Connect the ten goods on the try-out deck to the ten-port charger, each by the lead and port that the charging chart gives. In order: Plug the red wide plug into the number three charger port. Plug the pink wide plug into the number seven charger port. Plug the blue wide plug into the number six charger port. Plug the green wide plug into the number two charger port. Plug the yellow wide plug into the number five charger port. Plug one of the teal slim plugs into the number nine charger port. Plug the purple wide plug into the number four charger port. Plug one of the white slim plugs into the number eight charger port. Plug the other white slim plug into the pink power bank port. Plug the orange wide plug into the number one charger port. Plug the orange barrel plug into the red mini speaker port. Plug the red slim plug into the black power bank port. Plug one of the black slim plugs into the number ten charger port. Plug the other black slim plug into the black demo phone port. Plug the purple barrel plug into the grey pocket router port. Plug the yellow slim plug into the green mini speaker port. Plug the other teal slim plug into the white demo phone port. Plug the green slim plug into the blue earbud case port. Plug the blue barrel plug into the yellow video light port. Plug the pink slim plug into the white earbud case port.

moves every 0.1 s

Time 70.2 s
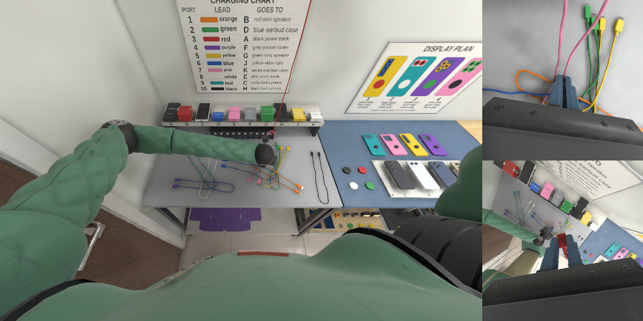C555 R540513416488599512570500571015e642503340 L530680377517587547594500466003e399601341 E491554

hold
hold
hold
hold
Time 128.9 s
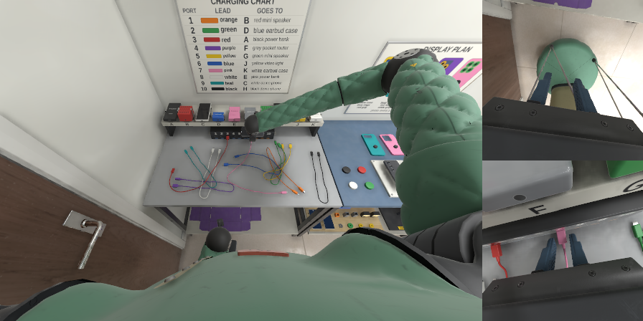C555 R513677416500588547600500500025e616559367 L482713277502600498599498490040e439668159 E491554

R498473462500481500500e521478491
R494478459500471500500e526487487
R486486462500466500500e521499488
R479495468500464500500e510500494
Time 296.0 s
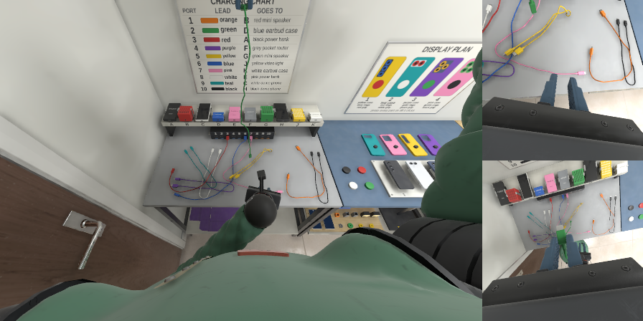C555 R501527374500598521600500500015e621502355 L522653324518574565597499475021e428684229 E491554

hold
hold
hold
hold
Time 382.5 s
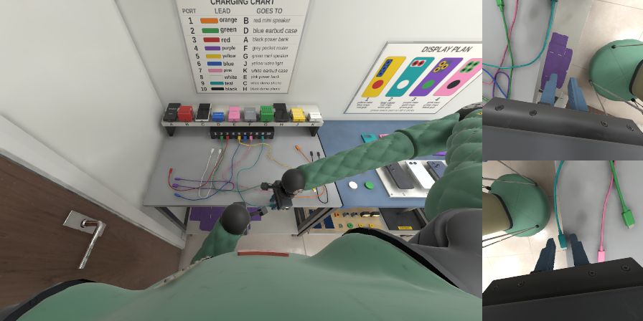C555 R534685320480598498489500599027e657576334 L503679304513594530506530405021e425681198 E491554

R499507498500500500500
R500502499
hold
hold
R499499499500500500472
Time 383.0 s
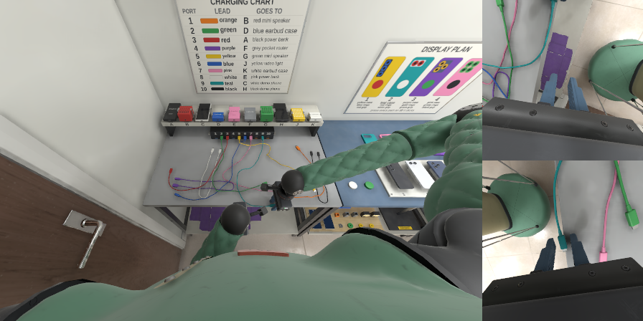C554 R535686320480598498489500599027e657577334 L502679304513594530506530405021e425681198 E491554

hold
hold
hold
hold
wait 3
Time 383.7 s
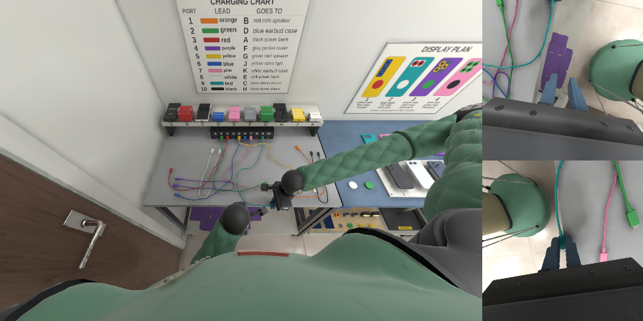C554 R535686320480598498489500599011e657577334 L502679304513594530506530405021e425681198 E491554

R499495505500503500500
R500493512500507500500
R502494516500510500500
R504498516500511500500
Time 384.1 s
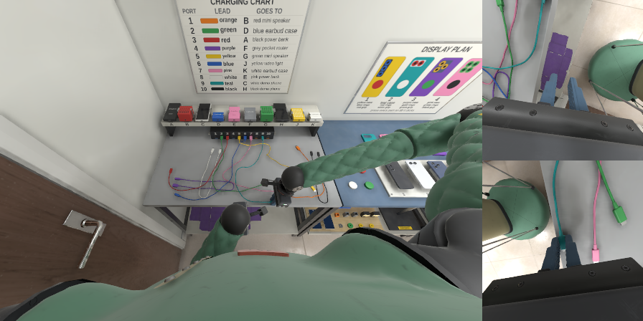C554 R535685324480598499498501600011e658576333 L503679304513594530506530405021e425681198 E491554

R503502514501508500500
R501504511501505500510
R500503506500502500509
hold
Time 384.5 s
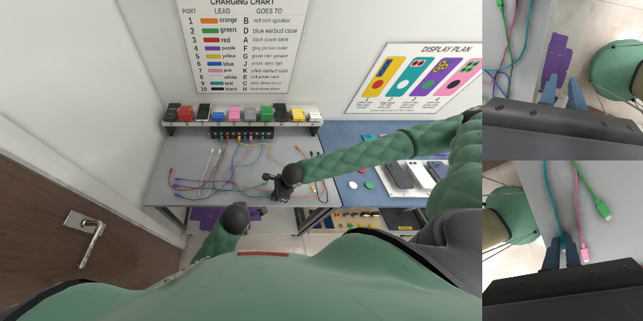C554 R536686329479598501506500600016e659576332 L502679304513594530506530405021e425681198 E491554

hold
hold
hold
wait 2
R499496500
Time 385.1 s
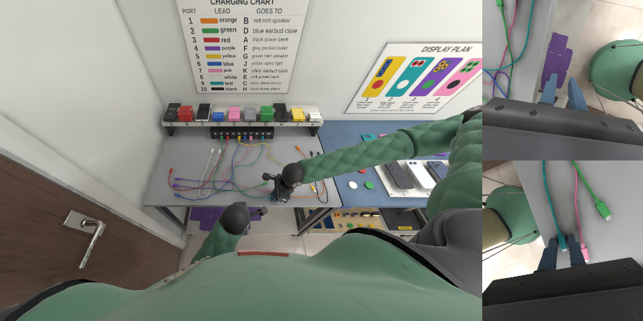C554 R536686329479598501506500600020e659576332 L502679304513594530506530405021e425681198 E491554

R497482501e501489502
R493468504e501484503
R479464514e492485515
R465469525500501502504e477489527
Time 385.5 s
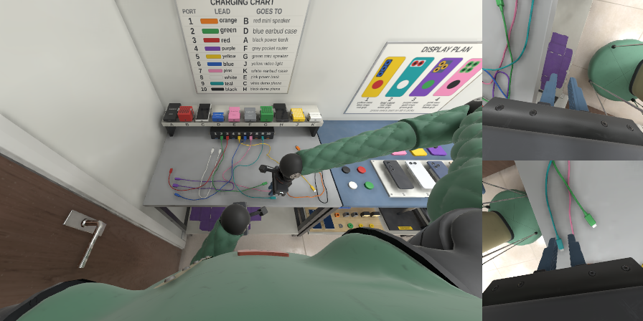C554 R530674334479598501506500600020e657571335 L502679304513594530506530405021e424681198 E491554

R454477530500501503500
R450483530501500503500
R446488523501500504500
R443492515501501504500e455508534
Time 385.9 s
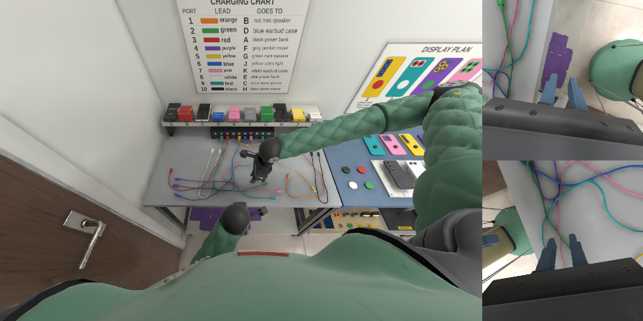C555 R509668345474596502507500600024e642571349 L503679304513594530506530405021e425681198 E491554

R440496507501501505500e451511533
R439498502500500505500
R438499499500500505500
R440500498501501505500
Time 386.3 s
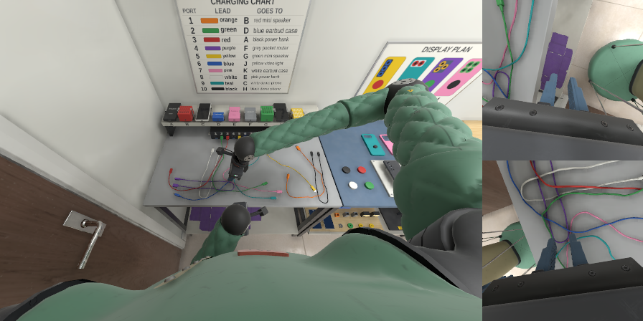C555 R483668346468595502508501600024e621577362 L503679303513594530506530405021e425681198 E491554

R438501497501501506500e450520519
R438501497501501506500e449518517
R438501497501501505500e448520514
R439501498501501505500e449519511
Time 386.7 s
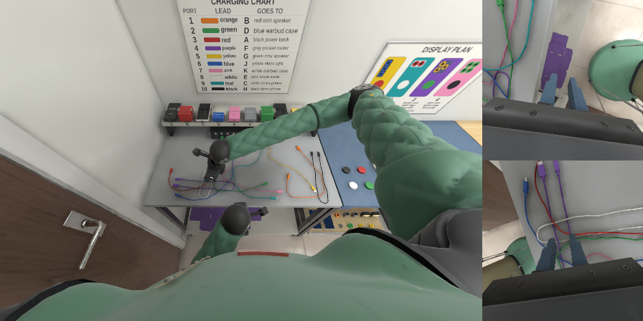C555 R457669345461592503509501600024e600585369 L503679303513594530506530405021e426681198 E491554

R438501497501500505500e448518509
R440501498501500504500e448516507
R440503498501500504500e448518504
R446505498501501504500e453515502
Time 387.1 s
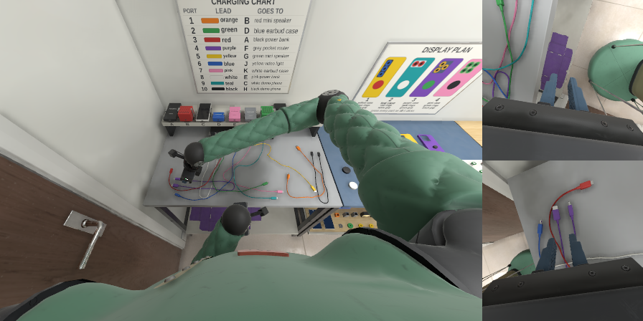C555 R432670344456590504509501600024e578592372 L503679303513594530506530405021e426681198 E491554

R458510497e462515499
R474514498
R488511499500500501500
hold
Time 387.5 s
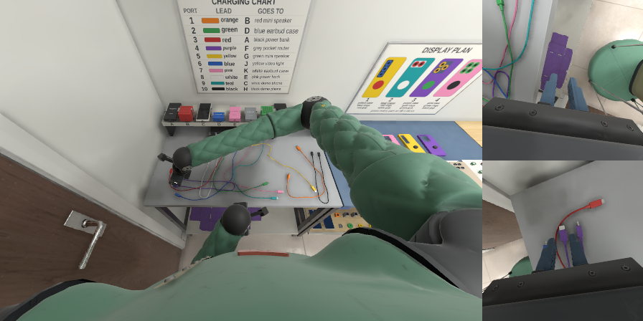C555 R422675344454589504510501599024e566598371 L504679303513594530506530405021e427681197 E491554

hold
hold
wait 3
R501499499
hold
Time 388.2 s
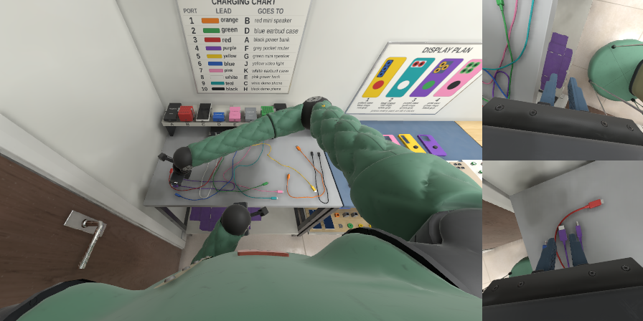C555 R422675344454589504510501599024e566598371 L504679303513594530506530405021e426681198 E491554

R501499499
hold
hold
R498507498501501501497
R496516498
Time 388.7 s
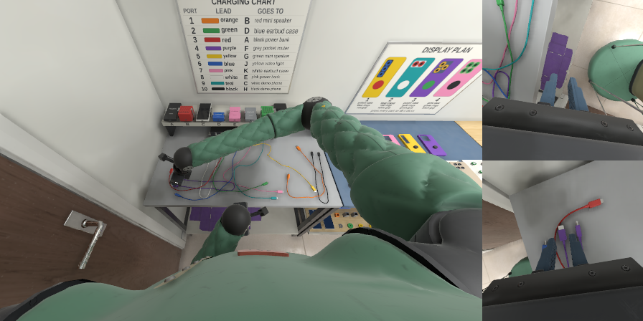C555 R422676344453588505511500599023e566599371 L504679303513594530506530405021e426681198 E491554

R496519498501501500500
R498516499501501500500
R500513499
R501509499
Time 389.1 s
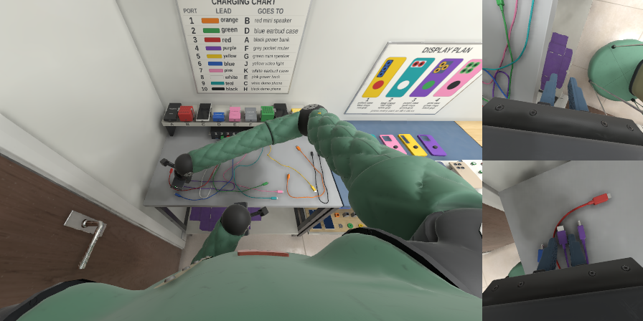C555 R421684344453588506512499599021e565604368 L504679303513594530506530405021e426681198 E491554

R501504499
hold
R501500499500500500479
hold
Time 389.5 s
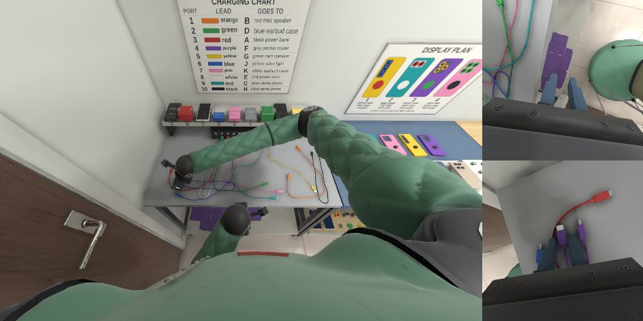C555 R421685344453588506512499599021e565605368 L503679303513594530506530405021e426681198 E491554

hold
hold
hold
hold
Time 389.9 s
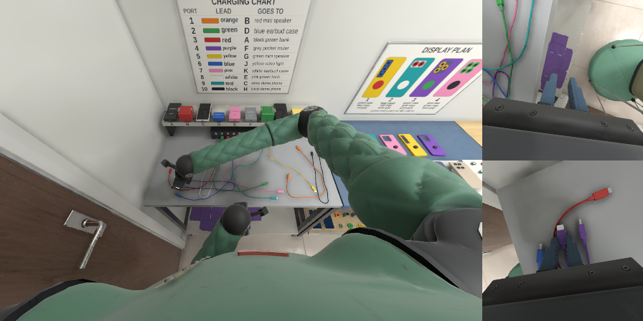C555 R421685344453588506512500599015e565605368 L503679303513594530506530405021e426681198 E491554

hold
R500486500e499490505
R500472500e500482508
R501464500e501478509
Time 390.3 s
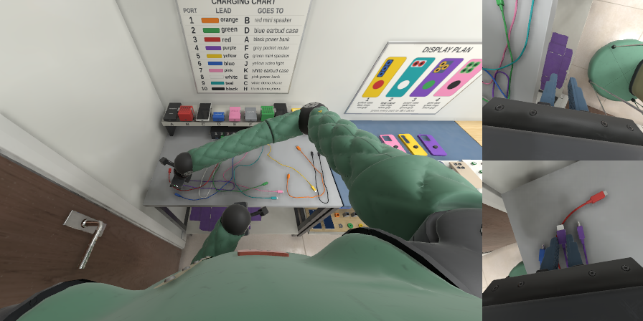C555 R421679344453588506512499599015e565601370 L504678303513594530506530405021e426681198 E491554

R502464500
R502463501500501499500
R502463503499501497500
R503464503499500497500
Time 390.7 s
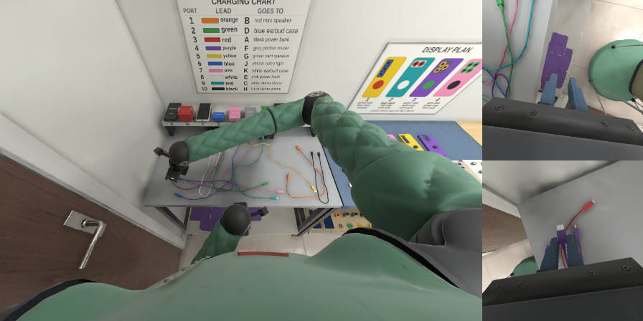C555 R422665345455589506513499599015e566593373 L503679303513594530506530405021e426681198 E491554

R503464504500500497500e500472509
R504465503500501496500e498473508
R503464503499501496500e497473507
R504463502499501496500e498475506
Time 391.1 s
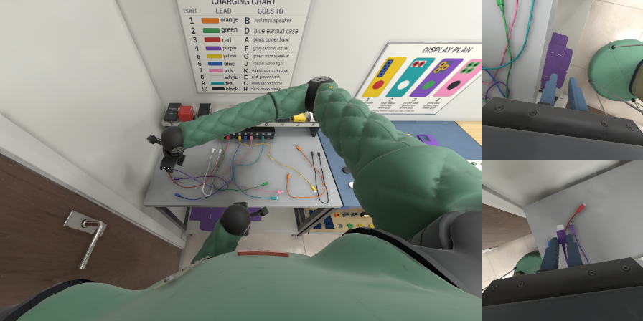C555 R423650347459591506514500599015e565581376 L504679303513594530506530405021e426681197 E491554

R504463503499501496500e498474506
R504464502499501496500
R504464502500501496500
R504464502500501496500
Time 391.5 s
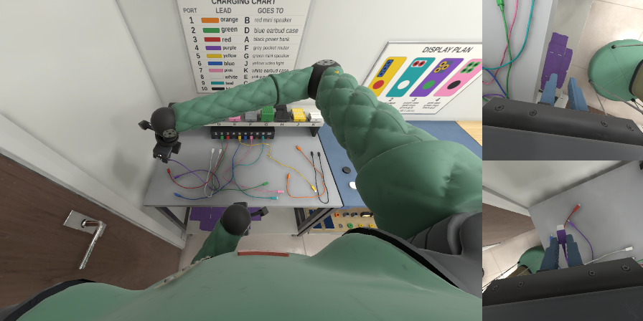C555 R425635348465593506515499599015e564570379 L504678303513594530506530405021e426681198 E491554

R504463502499501496500
R504464502499501496500e499475503
R504465502499501496500e497475502
R504463502500500497500e500475502
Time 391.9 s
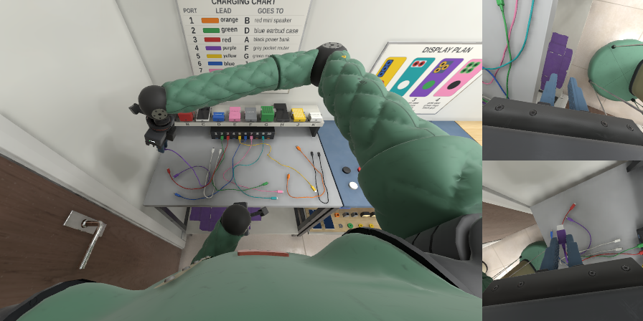C555 R427620350470595505517500599015e563559380 L504679303513594530506530405021e426681197 E491554

R504463502500500498500
R504464502500500498500
R504464503
R504467502
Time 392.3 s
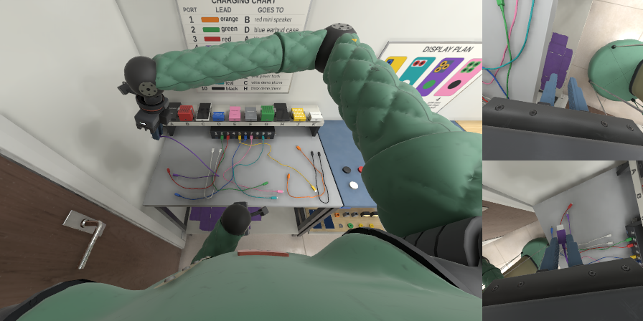C555 R428604351473596505516499599015e564549380 L504678303513594530506530405021e427681198 E491554

R504471501
R502481500
hold
R500499499
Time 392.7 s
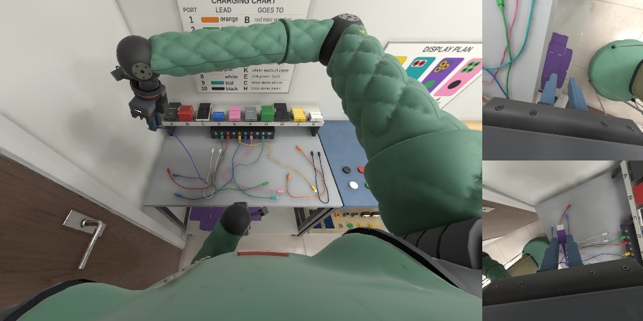C555 R429596352473596505516499599015e565545380 L503678303513594530506530405021e427681198 E491554

R500499499
hold
hold
hold
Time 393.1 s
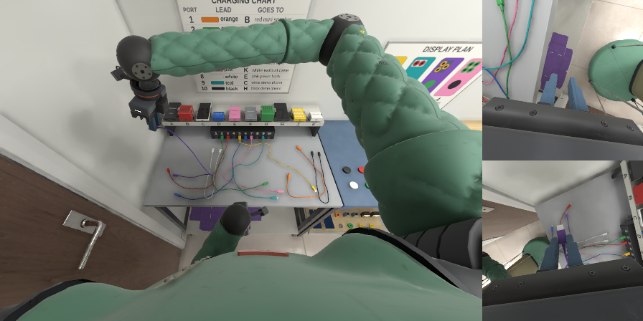C555 R429596352473596505516499599015e565545380 L504678303513594530506530405021e427681198 E491554

hold
hold
hold
hold
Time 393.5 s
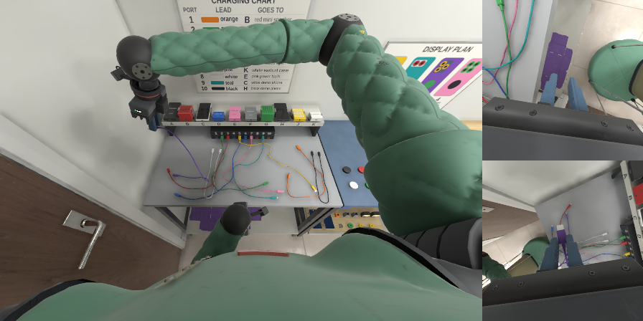C555 R429596352473596505516499599015e565545380 L504678303513594530506530405021e427681198 E491554

hold
hold
hold
hold
